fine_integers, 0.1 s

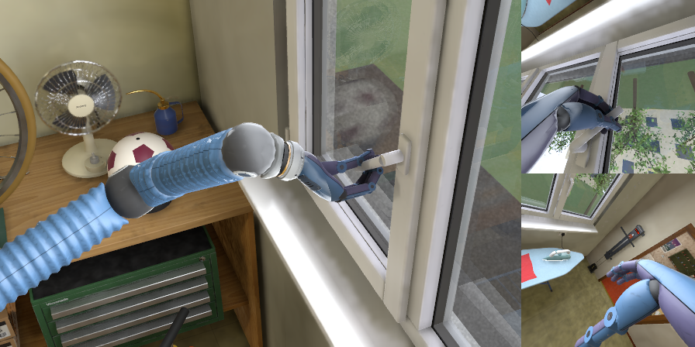R 524 104 1728, 0 0 -100, 100 0 0, 116, tips 15 -27 139, 23 111 142, 6 111 142, -11 111 137. L 508 981 1542, 16 99 1, -62 9 78, 0, tips 17 -41 145, 21 -57 142, 5 -49 139, -11 -50 137. Camera 1087 196 2275, -58 53 -62, 70 71 -5
52446,10415,172759,22225,22192,-34,11620,1503,-2702,13872,2305,11069,14224,606,11095,14215,-1056,11149,13747,50821,98093,154155,-4787,18143,17352,0,1672,-4082,14518,2149,-5685,14213,543,-4868,13949,-1057,-4985,13688

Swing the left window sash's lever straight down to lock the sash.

52611,10377,172710,22236,22201,-25,11620,1502,-2701,13873,2305,11069,14224,607,11094,14215,-1056,11148,13747,52208,97935,152712,-6029,17865,15703,0,1753,-6536,13901,2009,-3684,13282,531,-4492,13789,-1045,-4792,13591
